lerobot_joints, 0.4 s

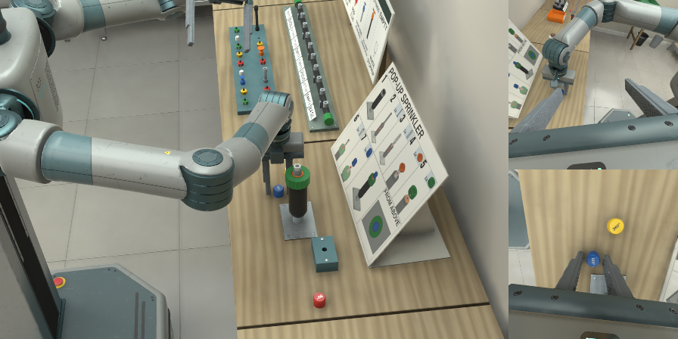R joints 86 22 -99 87 -94 79 -18, 648 -84 21, 0 0 -100, 99 -11 0, 40. L joints 67 38 -33 108 -66 88 -5, 537 94 351, -11 -81 -58, -95 -9 31, 128. Torso joints 716. Camera 522 -1356 1258, 4 74 -67, 99 -10 -5
{"right_j1.pos": 85.9, "right_j2.pos": 22.2, "right_j3.pos": -99.0, "right_j4.pos": 87.5, "right_j5.pos": -93.9, "right_j6.pos": 79.4, "right_j7.pos": -17.8, "right_grip.pos": 32, "left_j1.pos": 66.7, "left_j2.pos": 37.9, "left_j3.pos": -32.9, "left_j4.pos": 108.2, "left_j5.pos": -66.3, "left_j6.pos": 87.9, "left_j7.pos": -5.2, "left_grip.pos": 100, "t1.pos": 716.3}

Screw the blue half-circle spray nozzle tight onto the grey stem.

{"right_j1.pos": 85.4, "right_j2.pos": 22.1, "right_j3.pos": -99.1, "right_j4.pos": 87.1, "right_j5.pos": -94.0, "right_j6.pos": 79.1, "right_j7.pos": -18.0, "right_grip.pos": 32, "left_j1.pos": 66.7, "left_j2.pos": 37.9, "left_j3.pos": -32.9, "left_j4.pos": 108.2, "left_j5.pos": -66.3, "left_j6.pos": 87.9, "left_j7.pos": -5.2, "left_grip.pos": 100, "t1.pos": 716.3}
